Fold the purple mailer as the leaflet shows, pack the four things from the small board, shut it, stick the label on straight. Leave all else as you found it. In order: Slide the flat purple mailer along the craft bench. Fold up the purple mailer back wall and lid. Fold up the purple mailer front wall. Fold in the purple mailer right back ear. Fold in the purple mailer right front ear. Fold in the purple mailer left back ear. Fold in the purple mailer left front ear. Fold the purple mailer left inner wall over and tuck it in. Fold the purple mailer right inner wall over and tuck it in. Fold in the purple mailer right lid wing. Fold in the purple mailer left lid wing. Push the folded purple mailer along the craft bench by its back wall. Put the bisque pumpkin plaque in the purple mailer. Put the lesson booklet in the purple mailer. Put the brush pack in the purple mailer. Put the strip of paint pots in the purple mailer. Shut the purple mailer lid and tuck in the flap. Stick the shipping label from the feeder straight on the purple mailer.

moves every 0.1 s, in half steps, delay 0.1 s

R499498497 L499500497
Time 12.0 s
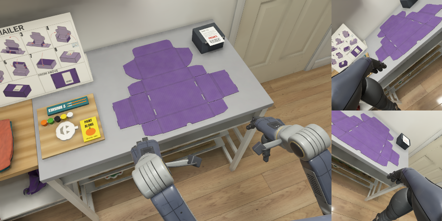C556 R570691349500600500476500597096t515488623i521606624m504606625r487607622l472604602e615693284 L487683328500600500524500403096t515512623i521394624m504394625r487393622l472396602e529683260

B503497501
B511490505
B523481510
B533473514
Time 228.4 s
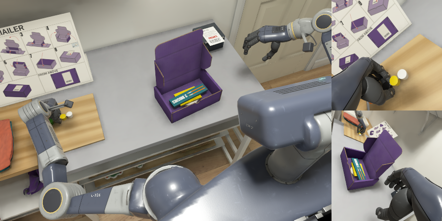C556 R579674431475597507407474528058t515510624i521583625m504583625r488584622l473586609e656677375 L387721393500600499533500406014t517470624i521443625m504439626r487441622l472444609e429676299

L528410494
L562430490500498500500i500504499m501504499e493468469
L587458487500496500500t499489497
L601478484500496500500t499487497
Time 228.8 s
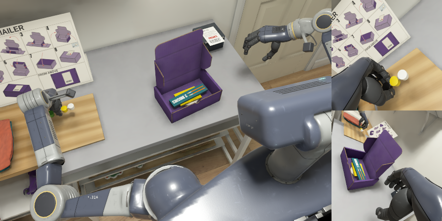C556 R579674430475597507407474528058t515510624i521583625m504583625r488584622l473586609e656677375 L396705392499600500534500406014t516471624i521443625m504440626r487441622l472445609e427670295

L607488484501496498500t499486497i499505498m500505498
L606492486i499506498e501498481
L606490486500496500500e500492489
L607488484i500506498e500492496
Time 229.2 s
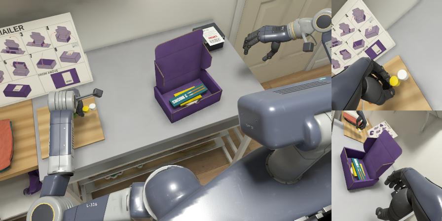C556 R579674431475597507407474527058t515510624i521583625m504583625r488584622l473586609e656677375 L419702389499600500537501407014t516470625i520443625m504439626r487441622l472445609e427669288

L607490484499496497500t498486496e499494508
L605490485499496497500e497492514
L606490486e497490525
L606488486500498500500e497486535
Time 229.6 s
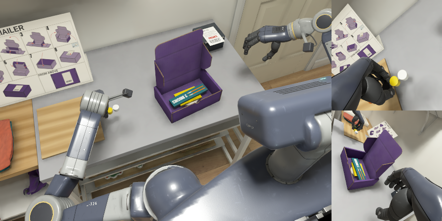C556 R579674431475597507407474528058t515510624i521583625m504583625r488584622l473586609e656677375 L442700386500600500539500408014t516470625i521443625m504439626r487441622l472445609e427668288

L605488485500496500500e497484546
L605490483e500484556
L606490486499496497500e504482572
L606490492501496498500e512480591
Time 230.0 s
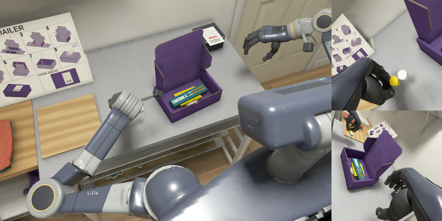C556 R579674431475597507407474527058t515510624i521583625m504583625r488584622l473586609e656677375 L465698383499600500541501409014t516470625i521443625m504439626r487441622l472445609e426665297

L604494502500496500500e521478607
L603496517500496500500e534476621
L602498531498496499500e546482625
L597500542498496499500e562486623
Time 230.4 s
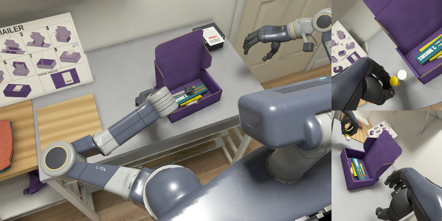C556 R579674431475597507407474528058t515510624i521583625m504583625r488584622l473586609e656677375 L488697385499600500544501410014t516470625i521443625m504439626r487441622l472445609e430660319

L594502550501496498500e569486610
L590502555t498489497i500504499
L581504562500498500500t498490497
L567506576500498500500i500503499
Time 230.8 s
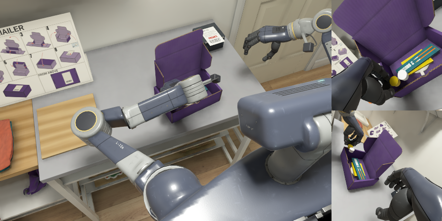C556 R579674431475597507407474527058t515510624i521583625m504583625r488584622l473586609e656678375 L508698397500600500547500412014t516470625i521443625m504439626r487441622l472445609e445657344

L550512586i500504498e561498552
L532516594t498488497e554500538
L517534582503500499500t498487496i500505498e543512527
L508568552t498486496e526534515
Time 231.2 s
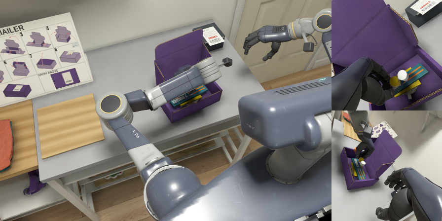C556 R579674431475597507407474528058t515510624i521583625m504583625r488584622l473586609e656677375 L518701416500600499548499412014t515471625i521443625m504440626r487441622l472445609e460657356

L501574524e513538505
L498550506
L499528497
L499522497t498489497i500504499
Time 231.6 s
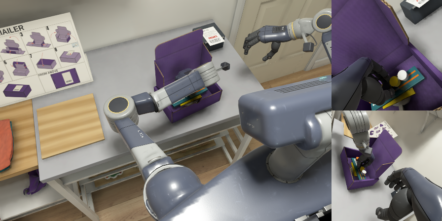C556 R579674431475597507407474528058t515510624i521583625m504583625r488584622l473586609e656677375 L519714421500600500548500412014t515470625i521443625m504439626r487441622l472445609e463663358

L499518497t498491497i500503499
hold
Lm500504498
Lt498489497
hold
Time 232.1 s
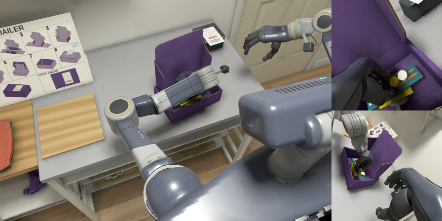C556 R579674431475597507407474528058t515510624i521583625m504583625r488584622l473586609e656677375 L519717421500600500548500412014t515471624i521444625m504440625r487441622l472445609e463665358

hold
hold
L496500499
L494500498
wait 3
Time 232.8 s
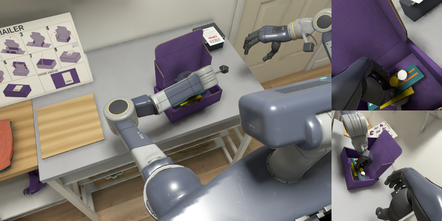C556 R579674431475597507407474528058t515510624i521583625m504583625r488584622l473586609e656677375 L519717421500600500548500412014t515471624i521443625m504440625r487441622l472445609e463665357

Rt500506500i500495500m500492500r500492500l500494500 Lt499495499i500501500m500502499r500501499
Rm500490500r500490500 Lt501500500i500501500m500501500r500501500
Ri500495500m500496500r500495500l500495500 Lt500502500i500499500m500499500r500498500l500498500
Rt500504500i500495500m500496500r500496500l500495500 Lt500503500i500497500m500497500r500497500l500497500
Rt500504500i500495500 Lt499504500i500495500m500496500r500495500l500495500
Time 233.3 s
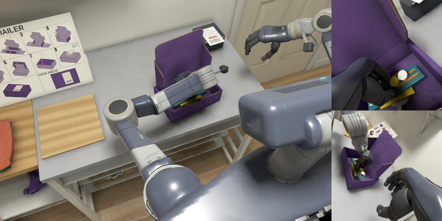C556 R579674431475597507407474528046t515516624i521578625m504576625r488576622l473579609e656677375 L518717421500600500548500412016t516472624i521443625m504439625r487440622l473444609e463665357

Lt499508500i500487500m500490500r500490500l499490500
Rt500503500m499500500 Lt499512500i500487500m500489500r500490500l500487500
Rt501512498i500494499m500497499 Lt499511500i500490500m500492500r500491500
Rt500502500i500499500m500500501 Lt500503500l500490500
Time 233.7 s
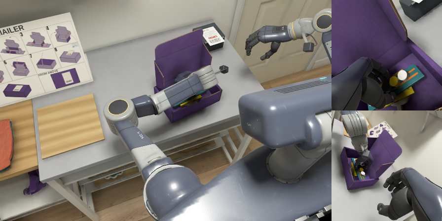C556 R579674431475597507407474528038t515520624i521574625m504573625r488574622l473576609e656677375 L519717421500600500548500412037t515481624i521430625m504428625r487429622l472432609e463665357

Rt500507499i500496500m500498500 Lt500497500l500494500
Rt499495501i500503501m500502501 L499490497
Rm500501500 L499478497t500497500
L500454496
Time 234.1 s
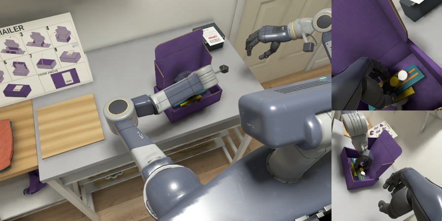C556 R579674431475597507407474528033t515524624i521572625m504573625r488574622l473576609e656677375 L519716421500600500548500412039t515481624i521427625m504426625r487426622l472424609e463665357

L497424490e496462500
L492422467e487458495
L485446434e467474481
L474470413e454492469
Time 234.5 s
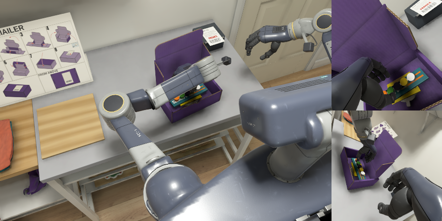C556 R579675431475597507407474528037t515521624i521573626m504573625r488574622l473576609e656677374 L518702416500600500548500412038t515480624i521427625m504426625r487426622l473424609e461658357

L464478406e448492463
L454488415497498490500
L446494434498496473500
L437498447497494458500
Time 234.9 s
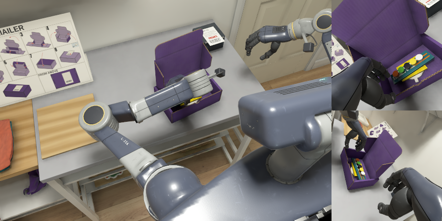C556 R579674431475597507407474527037t515521624i521573626m504573625r488574622l473576609e656678375 L510698398505600500548497413038t515480624i521427625m504426625r487426622l473424609e450657348

L429498455497492454500e423566378
R478486496500506500500 L426498458497492454500e441568370
R445464492500518500500 L426500458498494456500e461572369
R423448489501526498500 L427500463498494456500e481574377
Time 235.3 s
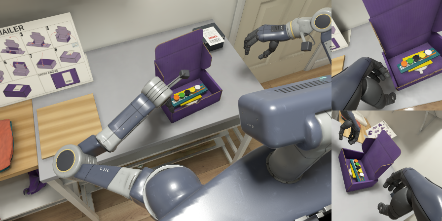C556 R576672430475597508409474531037t515521624i521573626m504573625r488574622l473576609e655676375 L496697389539592499549479415038t515480624i521427625m504426625r487426622l473424609e433671323

R414440490500528500500 L429498472498492454500e499570392
R412442489502528501500 L435498485498492454500
R413444492502528501500 L441496503498492456500
R412448494499528502500 L450494523498494456500
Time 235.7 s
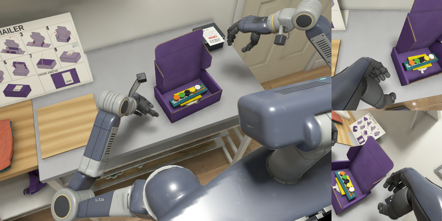C556 R557660429478597513417475549037t515521624i521573626m504573625r488574622l473576609e651663384 L482696384568574501543462418038t515480624i521427625m504426625r487426622l473424609e432686299

R409456497499530502500e441416541 L460490542498494456500
R406464500500530500500e422430545 L466488555496492455500
R402470503502528501500e402450548 L469486563498492454500
R400476504501528503500e397452539 L472488566498492454500
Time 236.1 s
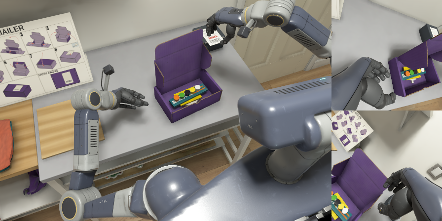C556 R537651429482597517429475566037t515521624i521573626m504573625r488574622l473576609e637646394 L474693395588547504532447421038t515480624i521427625m504426625r487426622l473424609e435692301

R402478505500528500500e395444526 L472488566498492456500
R403478505500528500500e389442515 L472486566498492456500
R402478505502530501500e375464511 L472486566498492456500
R413502503502524501500e386498511 L480490550499494465500
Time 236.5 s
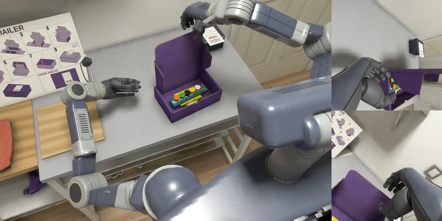C556 R515646431486597521445475580037t515521624i521573626m504573625r488574622l473576609e614634400 L468689410599514509516437424038t515480624i521427625m504426625r487426622l473424609e438694311

R432544499502514501500 L493494523500496483500
R459566501501508503500
R484562502
R499544502
